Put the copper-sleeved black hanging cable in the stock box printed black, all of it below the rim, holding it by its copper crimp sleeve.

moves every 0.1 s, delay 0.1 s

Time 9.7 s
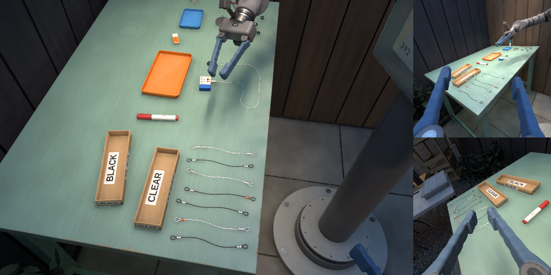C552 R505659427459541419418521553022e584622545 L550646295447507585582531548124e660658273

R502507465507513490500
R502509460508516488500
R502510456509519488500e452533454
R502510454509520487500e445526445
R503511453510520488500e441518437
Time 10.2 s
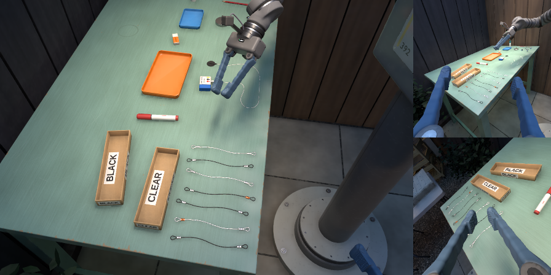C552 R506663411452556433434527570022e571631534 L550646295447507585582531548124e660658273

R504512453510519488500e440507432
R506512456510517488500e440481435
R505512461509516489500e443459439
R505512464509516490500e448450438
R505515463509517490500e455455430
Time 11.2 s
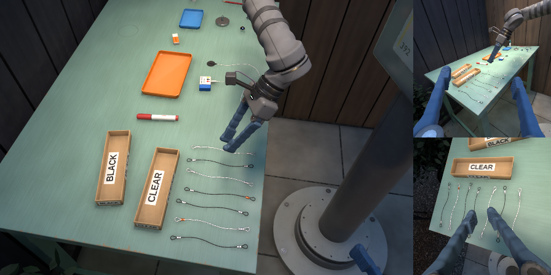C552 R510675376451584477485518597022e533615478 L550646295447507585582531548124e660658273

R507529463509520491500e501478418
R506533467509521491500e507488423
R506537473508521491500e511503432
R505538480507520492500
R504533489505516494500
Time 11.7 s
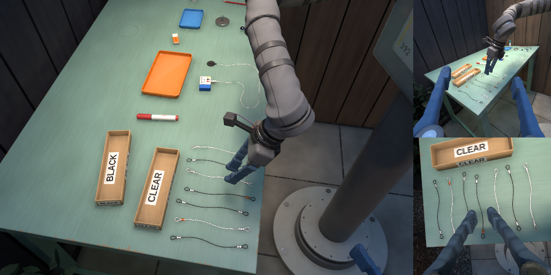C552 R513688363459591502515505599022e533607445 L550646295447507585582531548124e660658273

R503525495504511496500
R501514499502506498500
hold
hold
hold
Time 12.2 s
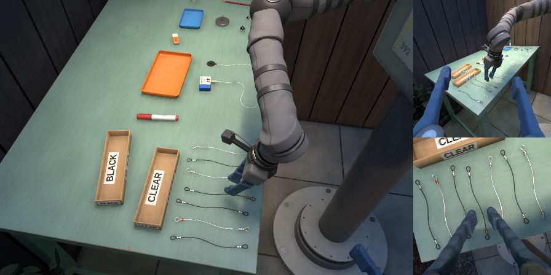C552 R514696361464593511528500596022e536612434 L550646295447507585582531548124e660658273

R498509492496499500500
R496518485492498500500e501515503
R496524485489498500500e500516507
R497523491489498500500e498514512
R499518496e498512512
R500513499
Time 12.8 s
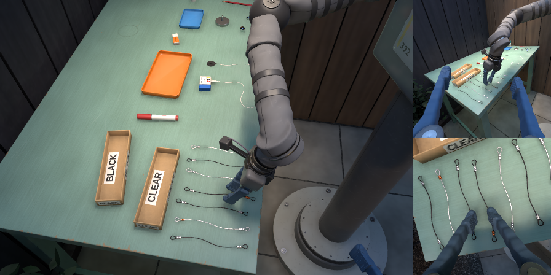C552 R513702357464593502527509596022e536617436 L550646295447507585582531548124e660658273

R502508499
R505504499
R515502498
R526502496
R534502495
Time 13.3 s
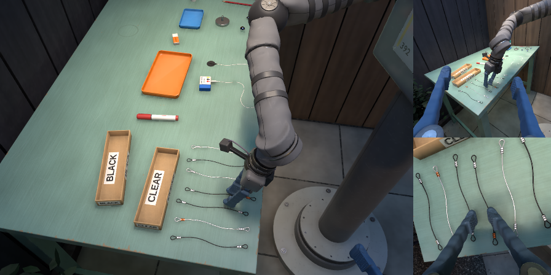C552 R514705356464593498526512596022e536619437 L550646295447507585582531548124e660659273

R536502495e502495490
R529502496e502492490
R519502498e501490491
R510499499501501499500
R506496500502501499500
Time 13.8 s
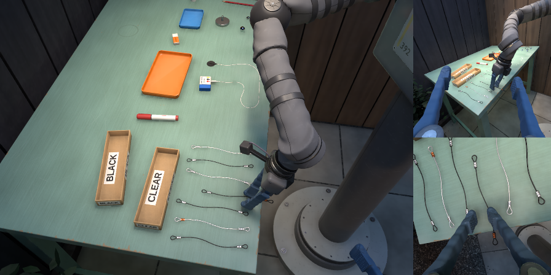C552 R525705355464593498526512596022e537617434 L550646295447507585582531548124e660658273

R513497501504500500500
R522498502506500502500
R531503502508500503500
R534507502509501504500
R528511502508501504500
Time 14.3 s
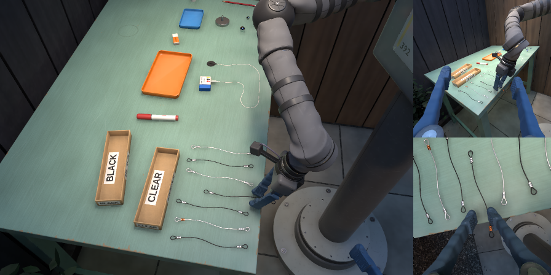C552 R532704355463593503526507596022e538614429 L550646295447507585582531548124e660658273

R520512502507500503500
R511509501
hold
hold
hold
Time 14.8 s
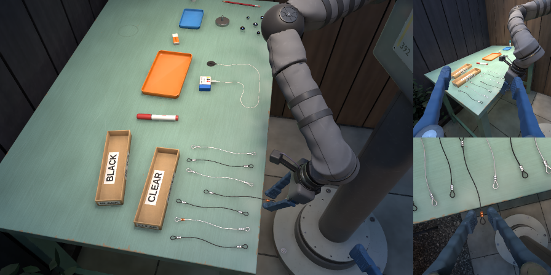C552 R539708356459591511526500597022e542615421 L550646295447507585582531548124e660658273

hold
R500503500
R500505500500500500478
hold
hold
hold
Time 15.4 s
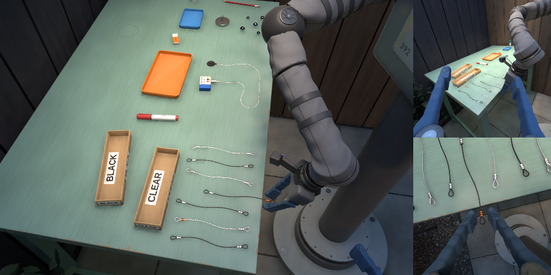C552 R540709356459591511526500597018e542616421 L550646295447507585582531548124e660658273

hold
hold
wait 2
R499492500
R498481500
R494463502
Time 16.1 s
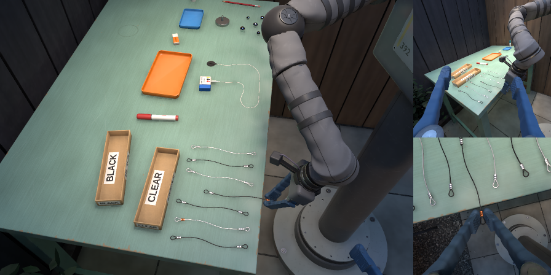C552 R539708356459591511526500597005e542615421 L550646295447507585582531548124e660658273

R490449504
R481441508501499500500
R475441511502497501500
R469448513504491502500
R465455514506485503500
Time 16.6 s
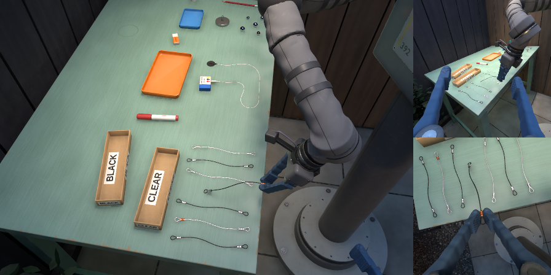C552 R533688358459590511524500597005e539602426 L550646295447507585582531548124e660658273

R462462516507480503500
R459466517507478504500
R456471518507477504500
R454474519507477504500
R453478519508478504500
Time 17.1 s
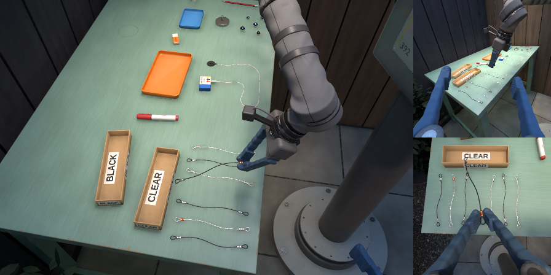C552 R517673365452587506496491600005e536588436 L550646295447507585582531548124e660659273

R452481519507478505500
R451484520507478505500
R450486520507477505500
R450488521507477504500
R450490520507477504500
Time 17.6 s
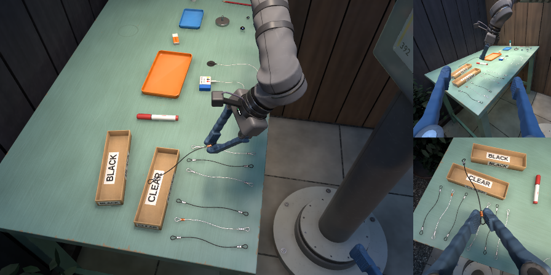C552 R498666372446584499466480592005e534582450 L550646295447507585582531548124e660659273

R449493521507478504500
R449495521507478505500
R449496521507477505500
R450497520507477505500
R449499521507477504500
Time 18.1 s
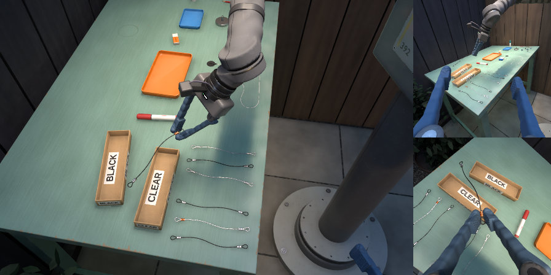C552 R477663380443581490441468574005e533582462 L550646295447507585582531548124e660659273

R449500521507477504500
R449502521507477504500
R450503521507477505500
R450505520507478505500
R450506520507478505500
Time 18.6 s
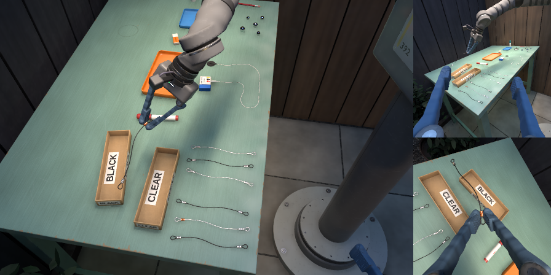C552 R456664388444580480423458549005e532586471 L550646295447507585582531548124e660659273

R450508520507478505500
R450509521507477505500
R451511521507477505500
R453512520507478505500
R461513516506481504500
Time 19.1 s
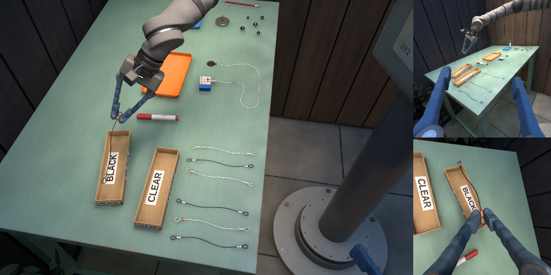C552 R436668396447580470415451518005e531596471 L550646295447507585582531548124e660658273

R471511512504486503500
R483507507503492502500
R492504503501496502500
hold
hold
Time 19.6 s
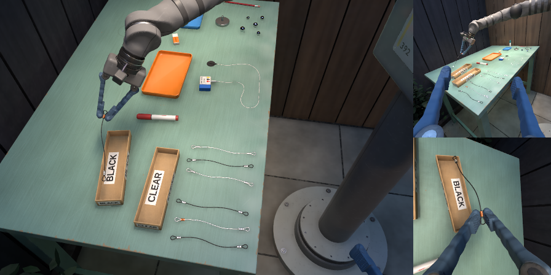C552 R427671400450579466415447502005e531605464 L550646295447507585582531548124e660658273

hold
hold
hold
hold
hold
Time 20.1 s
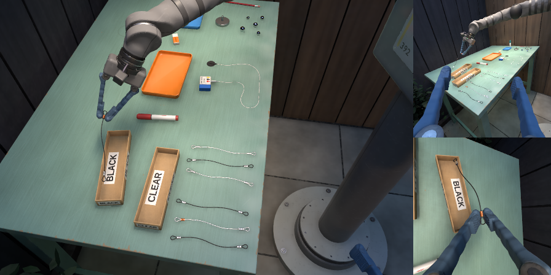C552 R427671400449579466415447502005e531606465 L550646295447507585582531548124e660658273

hold
R500512500
R500524500
R500538501501501500500
R499543502503502501500
R499546504505503501500
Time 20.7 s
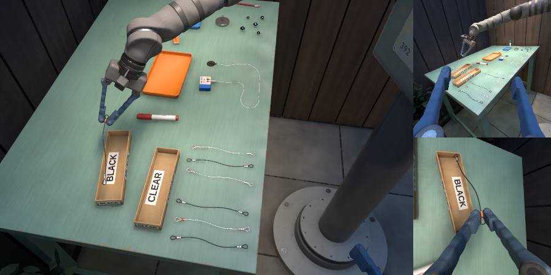C552 R427677400450579466415447502005e531609463 L550646295447507585582531548124e660658273

R500548504507504502500
R500548505508505502500
R500546505508505502500
R499536504507505502500
R499525502505503501510
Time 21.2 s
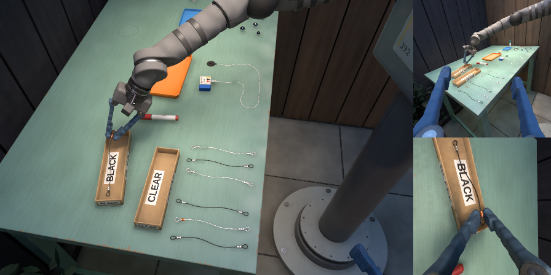C552 R427696402447581475416445502005e532619455 L550646295447507585582531548124e660658273

R499513500503502501508
hold
hold
hold
hold
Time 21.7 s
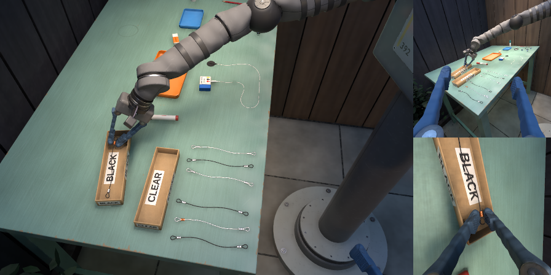C552 R426702402445581480417444502014e534624449 L550646295447507585582531548124e660658273

hold
hold
hold
hold
R501488500
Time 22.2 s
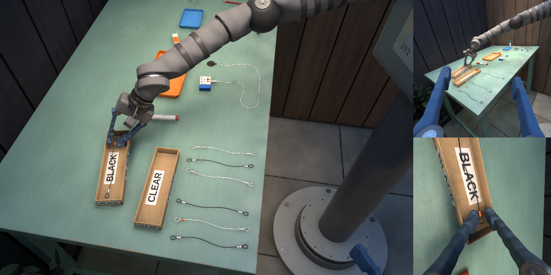C552 R426702402445581481417444502014e534624449 L550646295447507585582531548124e660658273

R502476501
R506460502499499500500
R512452503497498499540
R520448505494496498540
R526448507491495497540
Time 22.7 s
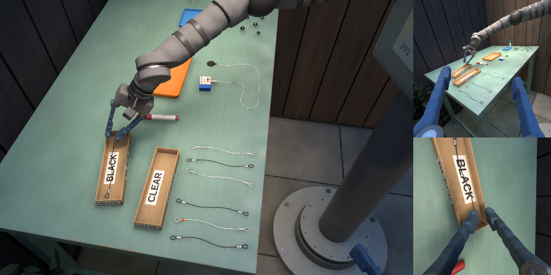C552 R428692403445581480417444502014e531614458 L550646295447507585582531548124e660658273

R529456507490494497540
R527465507491494497522
R520479504
hold
hold
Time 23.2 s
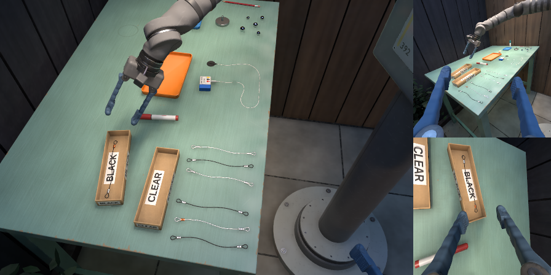C552 R437676406448579467416446502060e532601479 L550646295447507585582531548124e660659273

hold
hold
hold
hold
hold
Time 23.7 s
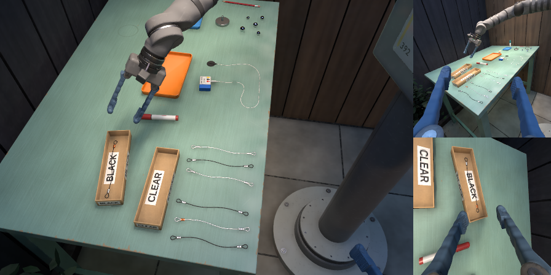C552 R439675406450579466415447502060e532601481 L550646295447507585582531548124e660659273

hold
hold
hold
hold
hold
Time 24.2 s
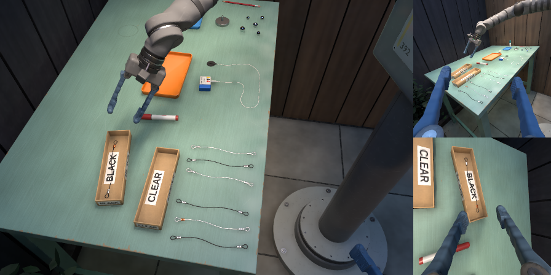C552 R439675406450579466415447502060e532601481 L550646295447507585582531548124e660658273

done
